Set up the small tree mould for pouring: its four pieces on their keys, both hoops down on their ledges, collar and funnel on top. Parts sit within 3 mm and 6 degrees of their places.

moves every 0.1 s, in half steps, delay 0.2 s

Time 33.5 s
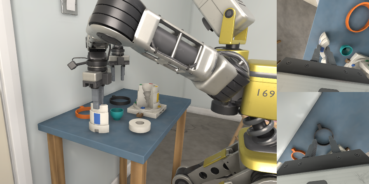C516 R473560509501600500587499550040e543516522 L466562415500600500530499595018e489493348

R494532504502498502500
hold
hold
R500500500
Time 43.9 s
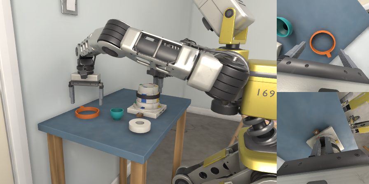C516 R524565481500600500569500428015e566515539 L447572453500600500400500508110e484503393

R500514500
R500508500
hold
hold
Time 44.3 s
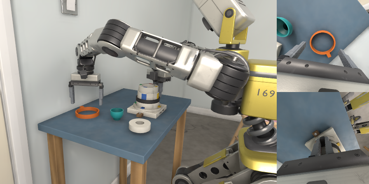C516 R524570481500600500569500428015e566518540 L447572453500600500400500508110e484503393

R500502500500500500517
hold
hold
hold
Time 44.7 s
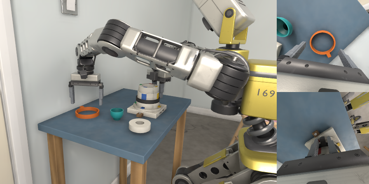C516 R524571481500600500569500428032e566518540 L447572453500600500400500508110e484503393

R500492500 L498506502
R500480500 L498520502500502500500
R503466508 L498536502
R512454523e527474508 L500548500500502500500
R525444544 L500544500
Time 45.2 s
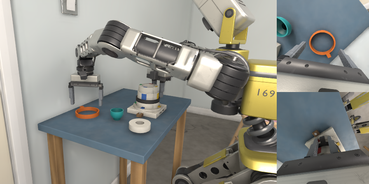C516 R524569481500600500569500428032e566517540 L446574453500600500400500508110e484504393

R537436565 L500530500
R546432580 L500516500500500500460
R550434584 L500506500500500500460
R548440582 L500500500500500500460
